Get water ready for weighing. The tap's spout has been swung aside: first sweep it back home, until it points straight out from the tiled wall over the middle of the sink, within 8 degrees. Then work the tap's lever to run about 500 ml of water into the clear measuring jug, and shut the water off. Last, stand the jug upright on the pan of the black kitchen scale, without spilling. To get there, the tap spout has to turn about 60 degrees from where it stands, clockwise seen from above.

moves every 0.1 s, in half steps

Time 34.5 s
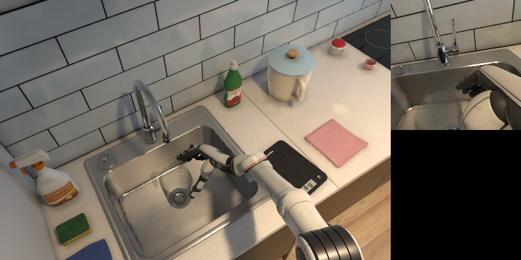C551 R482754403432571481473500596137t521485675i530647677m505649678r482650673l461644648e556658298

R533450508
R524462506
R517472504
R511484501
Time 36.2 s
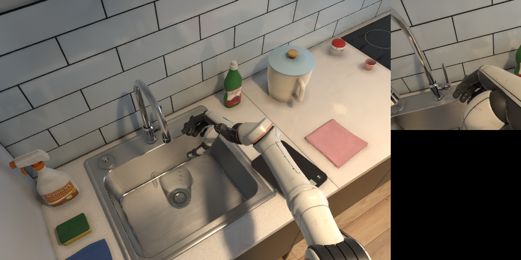C551 R484721417427568490486500599075t521519677i529615678m505617678r482617673l461614655e558656293

R478460554501508507500t500509500i500488500m500488500r500488500l500495500
R477472559501508507500t500509500i500495500m500489500r500490500l500495500
R474476562501508510500t500502500i500496500m500495500r500495500
R473480563501508510500t500503500m500497500r500497500l500498500
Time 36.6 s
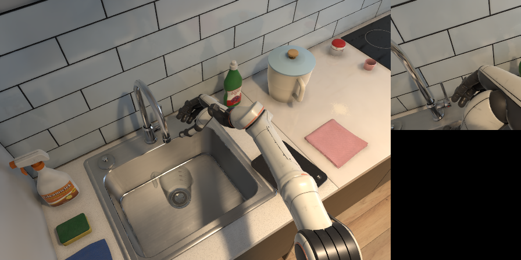C551 R479714431423564493492501600054t521529677i529604678m506603678r482604673l461606655e555660302

R473482563502508509500i500498500
R473482563502508509500t501509498i500495499m500497499
R475484559501508510500t500502500i500499500m500499500
R480486547501506507500t500499500
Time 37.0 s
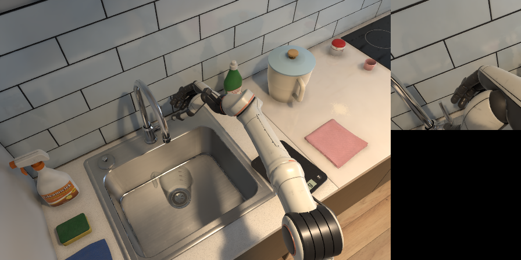C551 R472710445420559497496501600045t522534676i529600677m506601677r483603673l461606655e552666314

R486490533501504504500m500501501
R493492517501504504500
hold
hold
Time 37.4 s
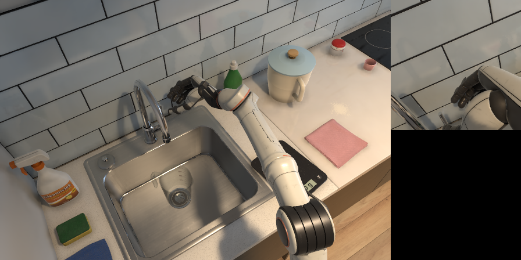C551 R470709450418557498498501600049t521531676i529601678m506602678r483603673l461606655e551668318

hold
R490506498t500502500i500498500m500497500r500497500l500497500
R479512497t500504500i500495500m500494500r500495500l500495500
R470518497r500495500l500495500
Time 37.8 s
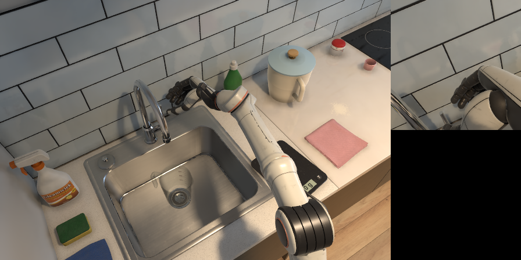C551 R468710450418557498498500600045t522533676i529599678m506599678r483600673l461603655e550668318

R470520497t500504500i500495500m500494499r500495500l500495500
R470520497t500503500i500495500m500494499r500495500l500495500
R470518497t500503500i500495500m500495500r500495500l500495500
R470516497t500503500i500495500m500496500r500495500l500495500
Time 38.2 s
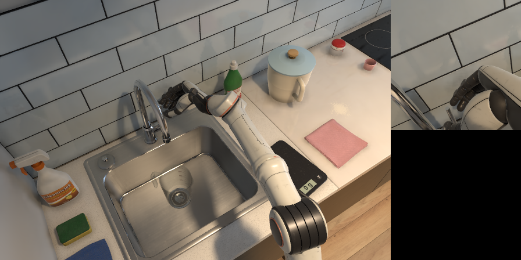C551 R461715450418557498498500600034t522537676i529593678m506592678r483593673l461596655e547670319

R476514497t500504500i500495500m500496500r500495500l500495500
R487506498i501495500m500495500r500495500l500494500
R497500497t499504500i501495500m500496500r500495500l500494500
Rt499504500i500495500m500495500r500495500l500494500
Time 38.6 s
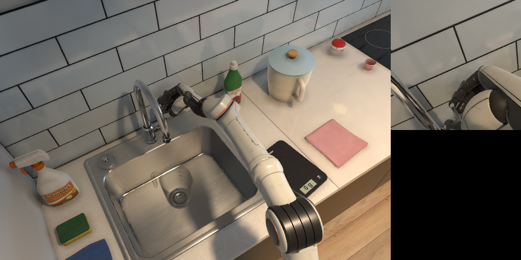C551 R458717450418557498498500600024t522541676i530586678m506586678r483587673l460589655e546671320

Rt500504500i500495500m500495500r500495500l501494500
Rt500504500i500495500m500495500r500495500l501494500
Rt500504500i500495500m500495500r500495500l500494500
Rt500505500i500495500m501500500r500495500l500495500
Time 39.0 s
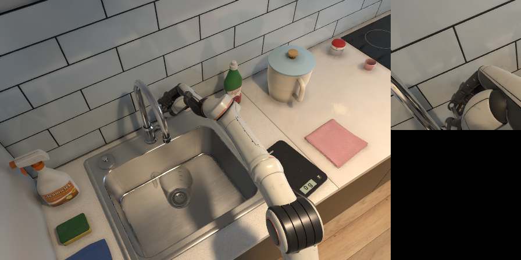C551 R458717450418557499498500600013t521547676i530580678m506581678r483580673l461581655e546671320

Rt500505500i500494500m500501500r500495500l500496500
Rt500505500i500495500r500495500l500497500
Rt500505500
Rt500505500i500499499
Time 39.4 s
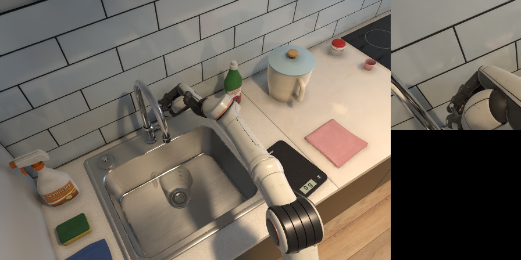C551 R458717450418557499498500600005t522552677i530575679m506582678r483574673l461577655e546671320

Rt500501500i500497499m500499500r500498500l500498500
Rt501512496i499491497m500496498
Rt502523491i498485495m501492497
Rt503531487i498481492m501491496
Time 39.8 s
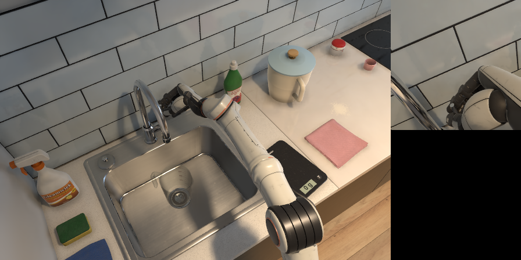C551 R458717450418557498498500600000t522556676i530574678m506581678r483572673l461575655e546671320

Rt503530487i498481492
Rt503530487i498481492m500490496r500499500l500499500
hold
R508496493
R514496485i499481492
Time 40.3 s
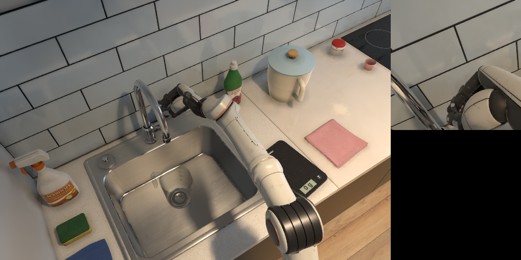C551 R458717449418557498498500600000t522557676i529573678m505581678r483571673l461574655e546670319

R519498476
R523502469
R525506465
R525512465t503529488i499483493m501486494
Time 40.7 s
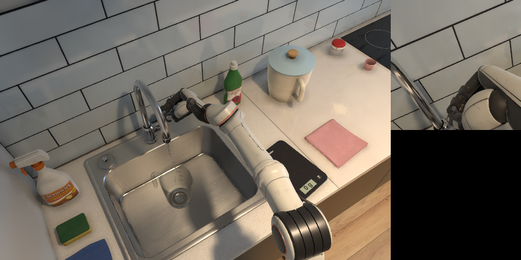C551 R461718443418557500499499600000t521557675i529571677m506586680r483571673l461574655e548667314

R523514469m501483493
R520512477t504528488i499485494m501481492
R515510484
Rt506528488i498488495
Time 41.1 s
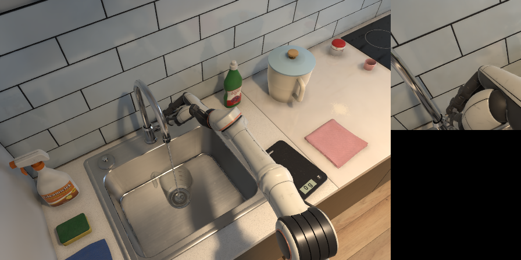C551 R463719440418557500499498600002t519557675i531569677m508589681r483571673l461574655e549664311

hold
Rm499477490
hold
Rt506530487i498485493m499481493
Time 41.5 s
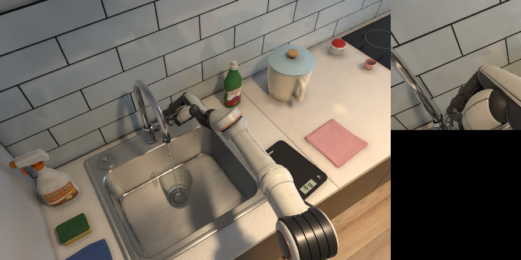C551 R462719440418557500499497600002t519557675i529570677m507590681r483571673l461574655e549664311

hold
hold
hold
hold
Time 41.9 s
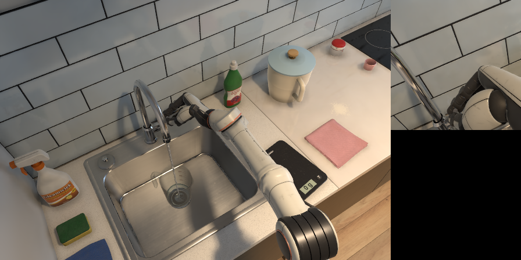C551 R462719440418557501499497600002t518557675i528570677m507590681r483571673l461574655e549664310

hold
hold
hold
R512508495
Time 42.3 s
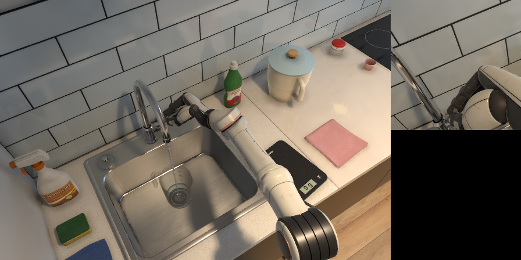C551 R462719440418557501499497600002t518557675i528570677m507590681r483571673l461574655e549664310

hold
hold
hold
hold
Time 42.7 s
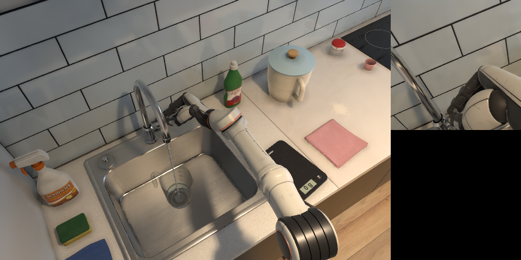C551 R462719440418557501499497600002t518557675i528570677m507590681r483571673l461574655e549664310

hold
hold
hold
hold
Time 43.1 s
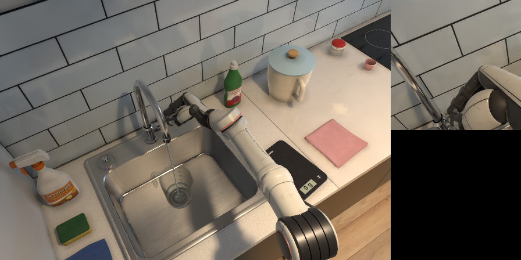C551 R462719440418557501499497600002t518557675i528570677m507590681r483571673l461574655e549664310

hold
hold
hold
hold
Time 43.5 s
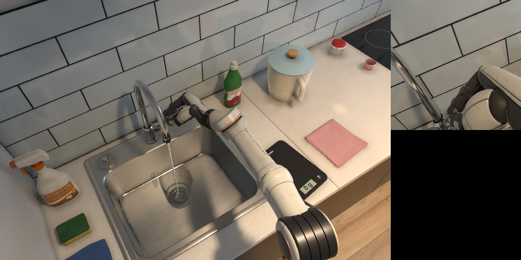C551 R462719440418557501499497600002t518557675i528570677m507590681r483571673l461574655e549664310

hold
hold
hold
hold
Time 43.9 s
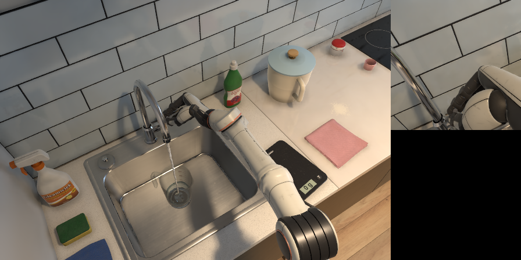C551 R462719440418557501499497600002t518557675i528570677m507590681r483571673l461574655e549664310

hold
hold
hold
hold
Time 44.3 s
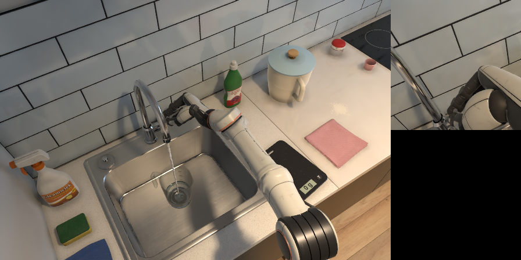C551 R462719440418557501499497600002t518557675i528570677m507590681r483571673l461574655e549664310

hold
hold
hold
hold
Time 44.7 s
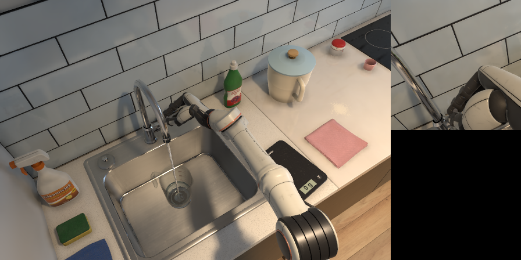C551 R462719440418557501499497600002t518557675i528570677m507590681r483571673l461574655e549664310

hold
hold
hold
hold
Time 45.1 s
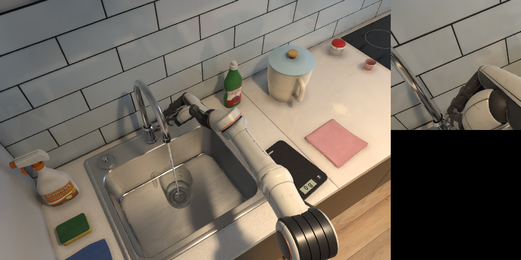C551 R462719440418557501499497600002t518557675i528570677m507590681r483571673l461574655e549664310

hold
hold
hold
hold
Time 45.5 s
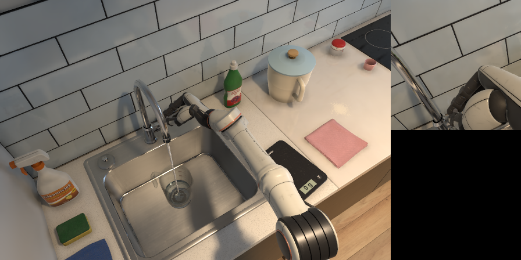C551 R462719440418557501499497600002t518557675i528570677m507590681r483571673l461574655e549664310

hold
hold
hold
hold
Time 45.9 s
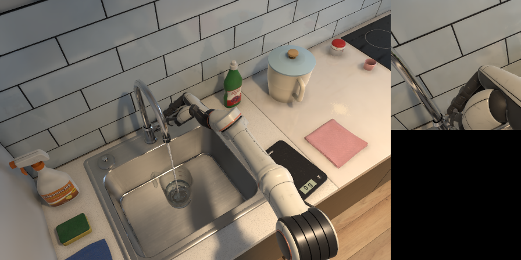C551 R462719440418557501499497600002t518557675i528570677m507590681r483571673l461574655e549664310

hold
hold
hold
hold
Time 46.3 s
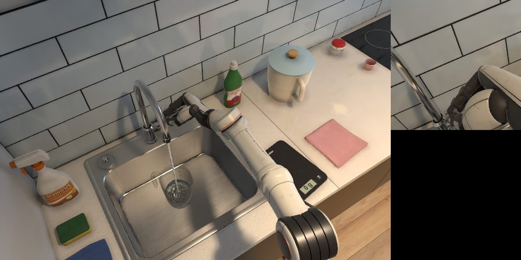C551 R462719440418557501499497600002t518557675i528570677m507590681r483571673l461574655e549664310

hold
hold
hold
hold
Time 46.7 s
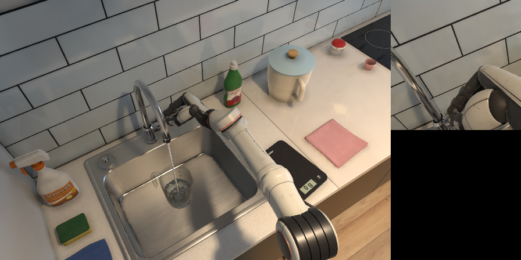C551 R462719440418557501499497600002t518557675i528570677m507590681r483571673l461574655e549664310

hold
hold
hold
hold
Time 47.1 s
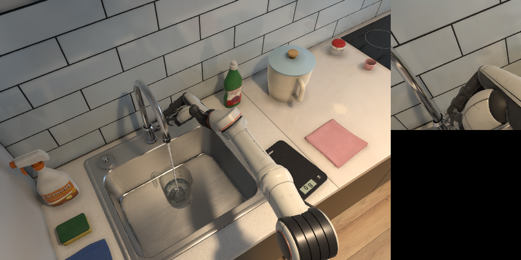C551 R462719440418557501499497600002t518557675i528570677m507590681r483571673l461574655e549664310

hold
hold
hold
hold
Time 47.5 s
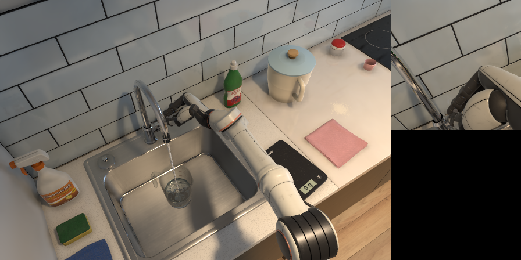C551 R462719440418557501499497600002t518557675i528570677m507590681r483571673l461574655e549664310

hold
hold
hold
hold
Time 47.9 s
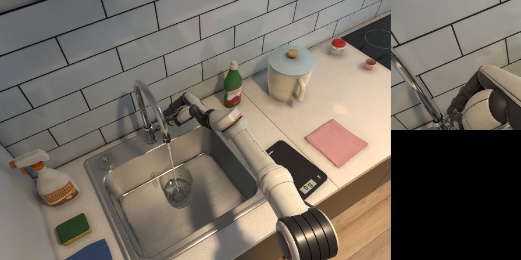C551 R462719440418557501499497600002t518557675i528570677m507590681r483571673l461574655e549664310

hold
hold
hold
hold
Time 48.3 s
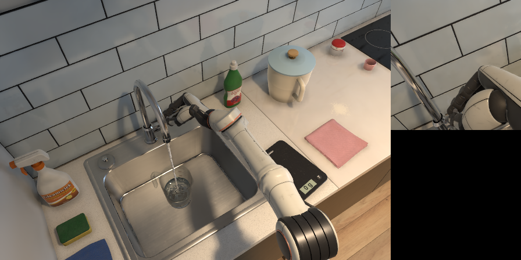C551 R462719440418557501499497600002t518557675i528570677m507590681r483571673l461574655e549664310

hold
hold
hold
hold
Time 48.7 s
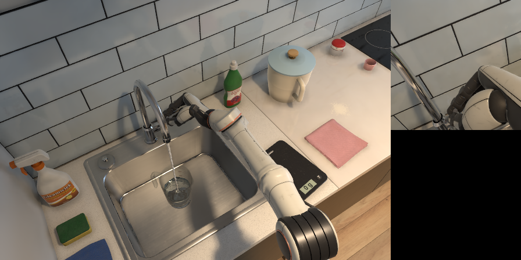C551 R462719440418557501499497600002t518557675i528570677m507590681r483571673l461574655e549664310

hold
hold
hold
hold
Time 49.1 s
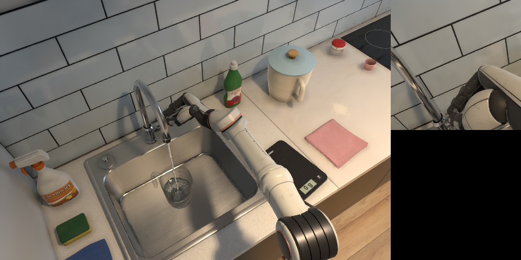C551 R462719440418557501499497600002t518557675i528570677m507590681r483571673l461574655e549664310

R505500506
R497494518
R489490530i500487494
R485488537
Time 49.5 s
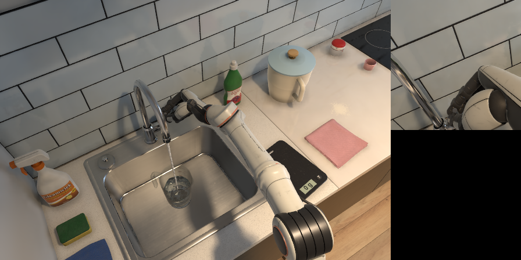C551 R460718444418557499498499600000t519556676i528568677m506584679r483571673l461574655e548666314

R484492540m500487494
R487498537i500486494m500489495r500499500
R491500529t504531487m500492497r499501501l500499500
R493500522r499505502
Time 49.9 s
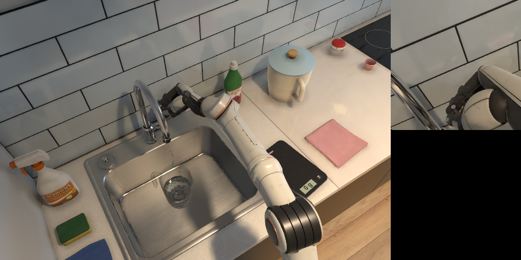C551 R457717450419558498498501600000t522556676i531569677m505579678r483565670l460573655e545671320

R498500515i497484493m501495498r499507503
Rt503532487i497485494m501493497r499505503
Rr499505503
hold
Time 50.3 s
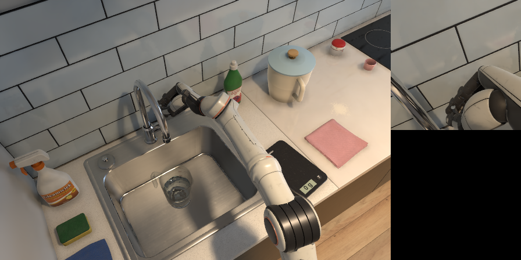C551 R457717451419558498498501600000t522554676i532569677m506577677r483565669l460573655e545672321

Rt502525491i497489495m500496498r499504503
R501500507t500509497i499496498m500499499r500502501
R501500504t500500499i500501500m500501500r500501500l500501500
Rt500500499i501502500m500502500r500502500l500502500
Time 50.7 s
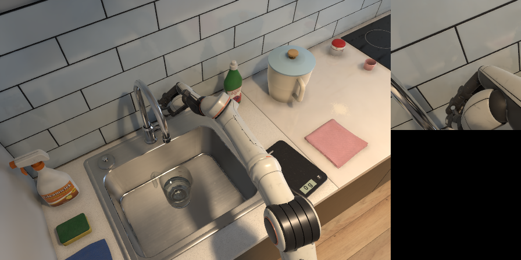C551 R457717451418558498498500600000t523551677i532569677m506577677r483564669l461573655e545672321

R503500500t500500499i500503500m500503500r500504501l500503500
R505498496t500500499i500503500m500503500r500504501l500503500
R507496496t499497500i500508501m500506501r499509501l500507500
R516490497t499490500i499513500m500511501r499518502l500512500
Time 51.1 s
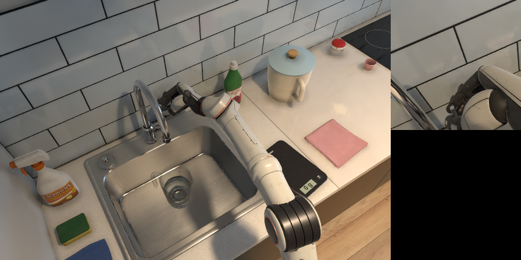C551 R457717451418557499499500600010t523548676i532575677m506583677r483573670l461580655e545672321

R523482496t498483500i499520501m500515501r499523502l500517500
R529476496t499480500i499517500m500516500r500524502l501516500
R533474495t500483500i499521501m500516500l499519500
R539474493t500486500i499521500m500517500r500518501l500520500
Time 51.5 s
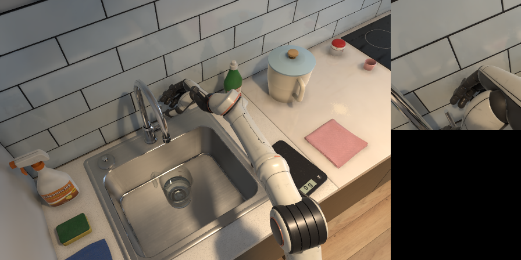C551 R464712451418557499499500600056t521526676i530601678m506604678r482600673l460603655e548670319

R541476486500498497500t500486500i500521500m500518500r500520500l500520500
R539484472t500484500i500518500m500518500r500521500l501519499
R537494457500498494500t500483500i500517500m500517500r500518500l501513499
R532504446500498494500t500483500i500516500m500517500r500517500l501511498
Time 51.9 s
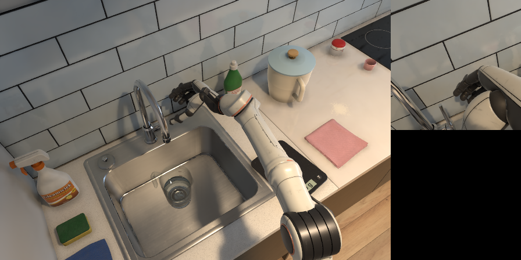C551 R472710445419559498498500600095t521508677i530623678m506625678r482624673l461626655e552665313

R527510440499496493500t500484500i500516500m500517500r500516500l500511496
R524512439499496493500t501487500i500516500m500517500r500517500l499516493
R524512439501496492500t500487499m500513500r500515500l500511495
R524514439501496492500i500506499l499509495
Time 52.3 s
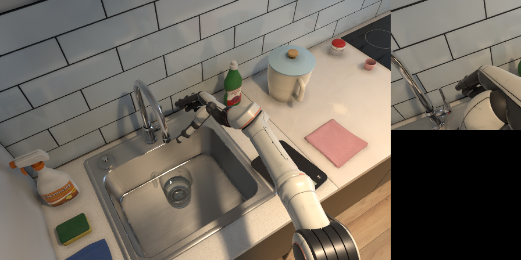C551 R478713431422563498496499600137t521487676i530645678m506648678r482648673l461643648e555659301

R524518436498496491500i500504499l499506497
R524522439499496493500
R521528445499494493500
R519536449499494493500
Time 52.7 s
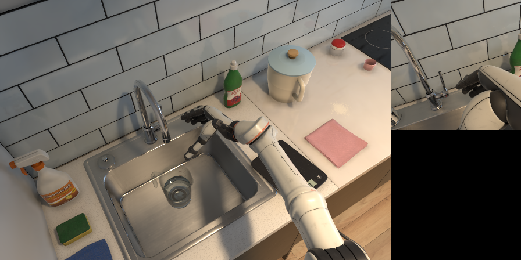C551 R484719418426567496494499600137t521484675i530649677m506649678r482650673l460646646e558656291

R517544453499494493500
R514550458499494496500
R511556464499494496500
R511556470500494497500
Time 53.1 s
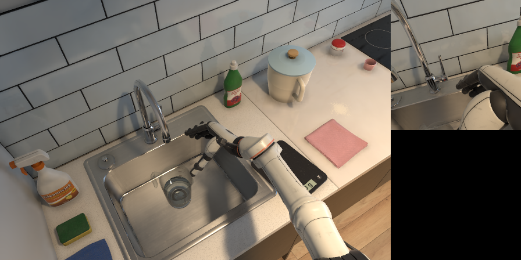C551 R487731410428569494491499600137t521484675i530649677m506649678r482650673l460646646e559655286

R510558472500494497500
R510560475
R509556477499496498500
R506542479499496498500
